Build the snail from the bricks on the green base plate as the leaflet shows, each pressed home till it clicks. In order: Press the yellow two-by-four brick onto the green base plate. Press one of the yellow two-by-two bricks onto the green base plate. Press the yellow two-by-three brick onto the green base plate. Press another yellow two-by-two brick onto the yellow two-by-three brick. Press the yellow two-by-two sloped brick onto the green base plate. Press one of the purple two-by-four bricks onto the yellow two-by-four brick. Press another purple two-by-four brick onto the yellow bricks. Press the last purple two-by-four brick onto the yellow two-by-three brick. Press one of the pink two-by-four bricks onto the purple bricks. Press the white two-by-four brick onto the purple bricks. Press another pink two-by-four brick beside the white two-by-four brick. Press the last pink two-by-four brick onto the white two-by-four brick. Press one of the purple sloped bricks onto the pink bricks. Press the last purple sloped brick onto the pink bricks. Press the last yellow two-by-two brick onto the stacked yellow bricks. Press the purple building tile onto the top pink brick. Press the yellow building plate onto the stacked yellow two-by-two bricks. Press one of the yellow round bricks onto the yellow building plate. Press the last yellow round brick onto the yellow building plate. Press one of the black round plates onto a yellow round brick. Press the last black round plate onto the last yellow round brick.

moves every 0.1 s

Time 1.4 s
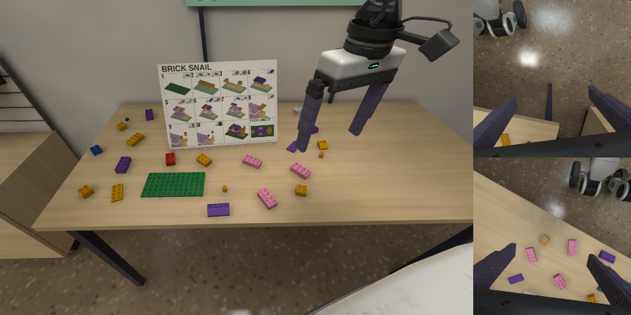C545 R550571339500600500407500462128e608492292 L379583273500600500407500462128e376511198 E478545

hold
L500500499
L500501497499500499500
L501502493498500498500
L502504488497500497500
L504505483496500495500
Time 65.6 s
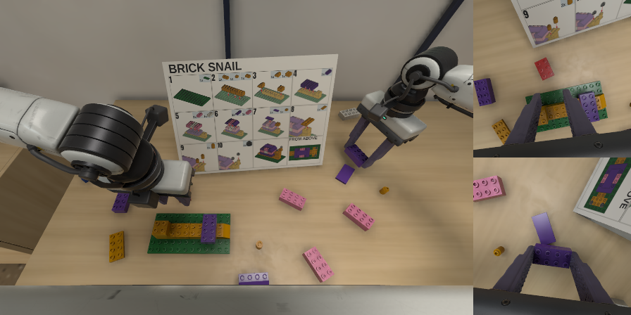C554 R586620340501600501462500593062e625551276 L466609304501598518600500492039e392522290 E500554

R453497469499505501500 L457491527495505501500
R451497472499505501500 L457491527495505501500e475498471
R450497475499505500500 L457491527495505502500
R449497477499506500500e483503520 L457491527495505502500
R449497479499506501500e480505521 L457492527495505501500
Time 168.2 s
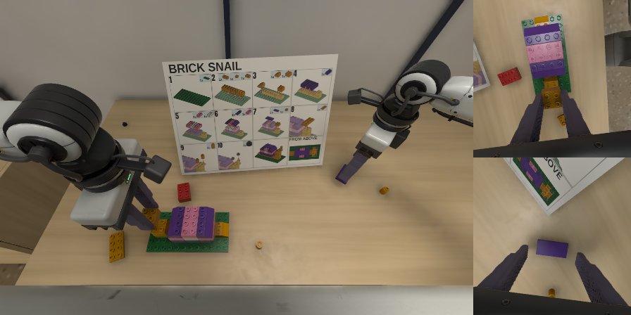C554 R582622333500600500566500575085e627547274 L457606291500600500499500400030e383545281 E500554

R500509500 L500507500500499500500
R500518500e498502502 L499514500
R499519501 L499516500
R500515501 L500516501
R500511500500499501500 L500517500
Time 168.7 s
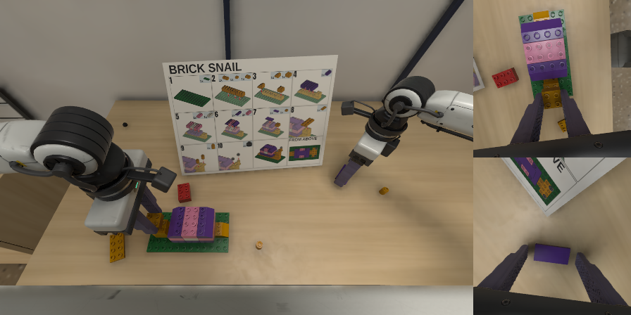C554 R582631333500600500566500575085e626549274 L457614291500600499500499400030e383549280 E500554

R500506500500499501460 L500515500
R500503500500500500460 L500510500
R500501500500500500460 L500506500
R500500500500500500460
R500500500500500500490 L500501499
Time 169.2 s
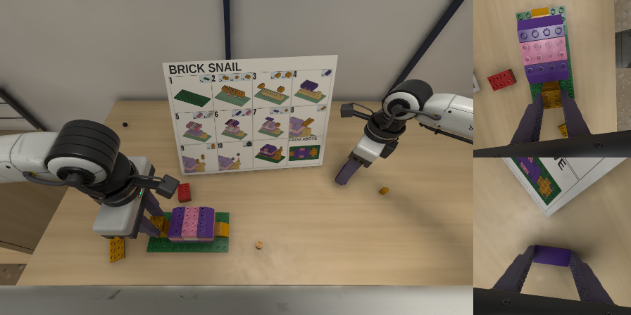C554 R582632333500600500566500576063e626549275 L457618291500600500500500400030e383551280 E500554

R500500500500500500490 L501501500
R500500500500500500490
L500501501
L499501501
L499501500
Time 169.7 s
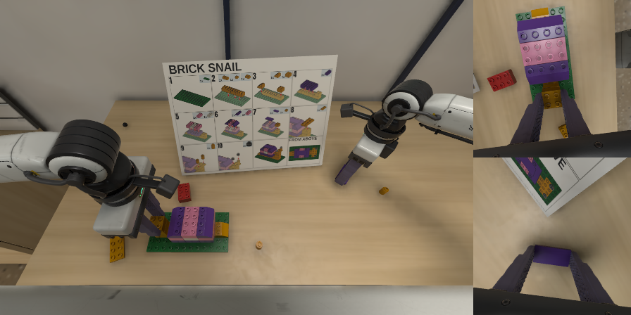C554 R582632333500600500566500576062e626549275 L457618292500600499500499400030e383551280 E500554

L499501499
L499503499
L500506500
L500508500500500500500
R500500500 L500509500
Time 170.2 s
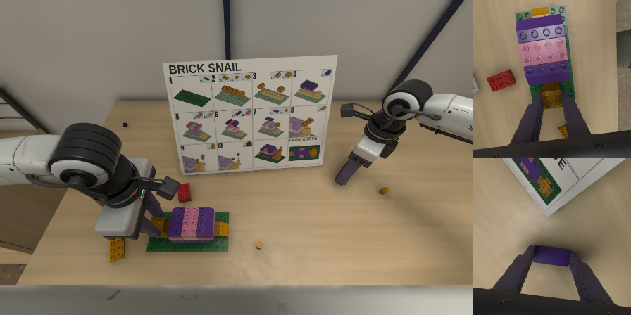C554 R582632333500600500566500576062e626549275 L457619292500600500500500400030e383552280 E500554

hold
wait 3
L500504500
L500501500500500500510
L500500500500500500509
hold
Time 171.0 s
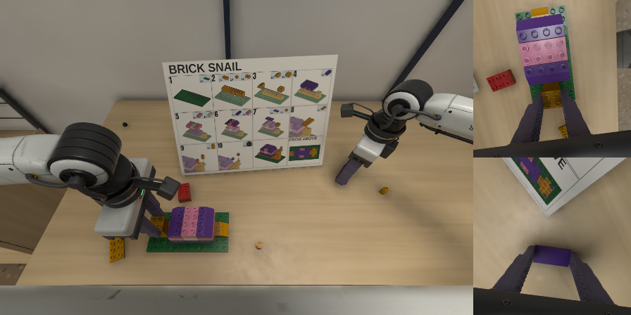C554 R582632333500600500566500576062e626549274 L457619291500600500500500400030e383551280 E500554

hold
hold
hold
R500498500 L500498500
R499489499 L499489500
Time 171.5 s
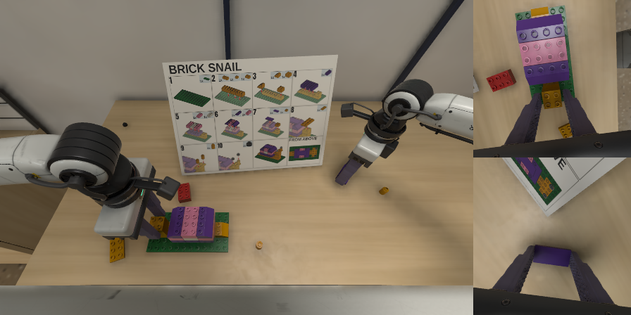C554 R582632333500600500566500576062e626549274 L457619291500600500500500400039e383551280 E500554

R495479498500501500500 L497480502
R483474494500505500500 L485475509
R470473489500508500500 L472476518
R460477484499510500500 L463480524
R455483482499511500500 L459485526
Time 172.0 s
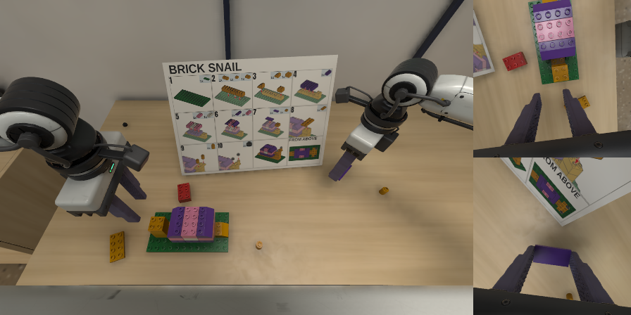C554 R570619329500600500573500568063e625546277 L446607298500600500500500400039e376544272 E500554

R453489482499511500500 L458488527
R453492481499511500500 L459490526
R452494481500512500500e478500524 L463493523
R452494481500512500500e474502525 L469496520
R452493482500511501500e470503525 L478501515
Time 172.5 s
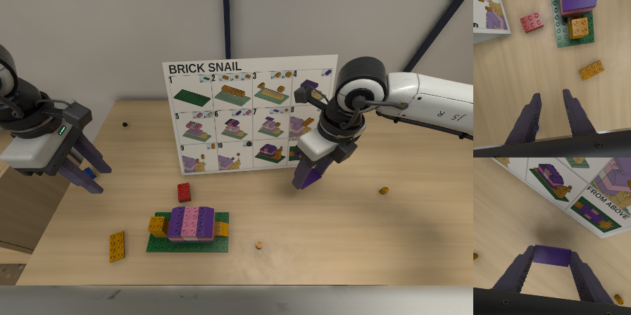C554 R544614318500600501586499550063e613547290 L425602311500600499500499400039e370540261 E500554

R452493482499511501500 L486504509
R452493481499512501500 L493503504
R453493481500512500500 L498501501
R453493481500512500500
R452493482500511500500
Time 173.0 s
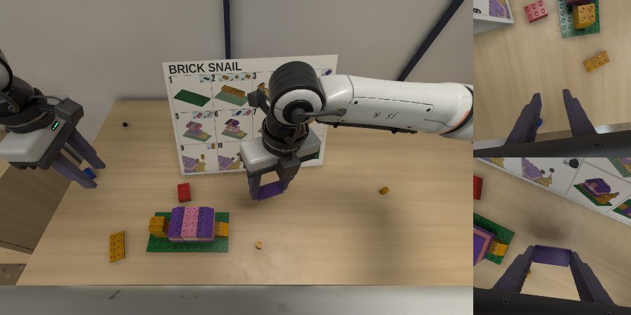C554 R518610308500600500595500530063e592549302 L422603314500600500500500400039e370540260 E500554

R452493482500511501500
R452494481500512501500
R453494481500512501500
R453494482500511500500
R456496484500510501500
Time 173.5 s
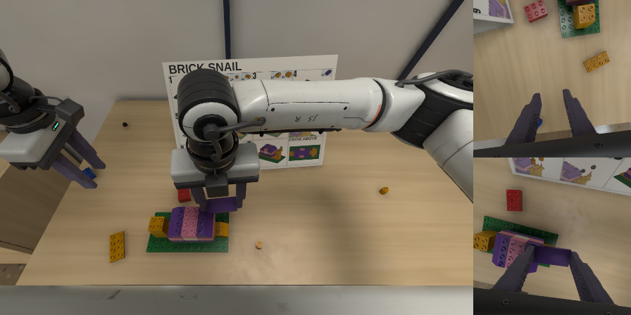C554 R491606298500600500600500509063e565549308 L422603314500600500500500400039e370540260 E500554

R462498485500508501500
R471501488500505501500
R479503492501503501500
R489503496
R496502498
